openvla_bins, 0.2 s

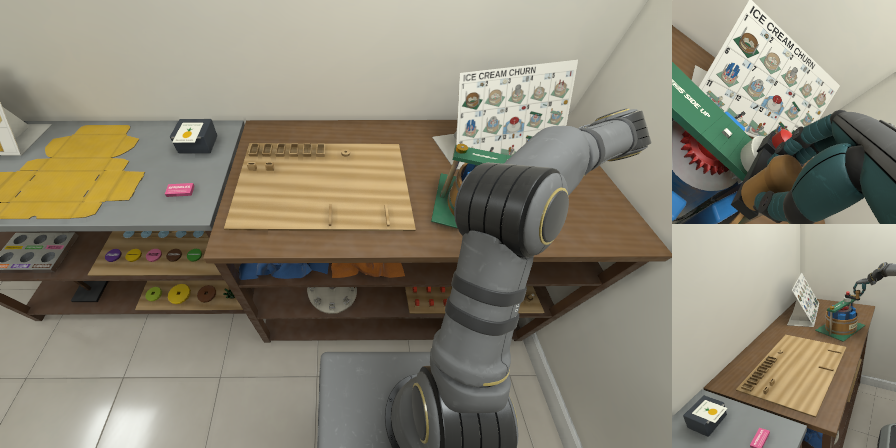R 473 -138 673, 7 48 88, 36 -83 43, 21, tips 13 22 105, 20 56 106, 5 56 105. Base. Head 0 52. Camera 1543, 0 -61 -79

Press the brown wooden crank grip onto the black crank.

128 128 128 128 128 128 74 128 127 128 128 129 128 128 129 128 128 128 128 128 128
